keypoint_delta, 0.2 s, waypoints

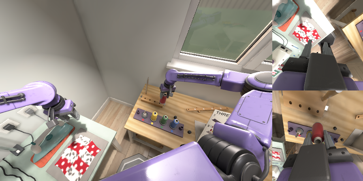R 222 570 432, 0 100 0, 100 0 8, 41. L -332 452 202, 0 100 0, 97 0 23, 40. Base. Camera 782, 0 76 65, 100 0 0

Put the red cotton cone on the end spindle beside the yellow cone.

R458501490505500500495500501 L500500500
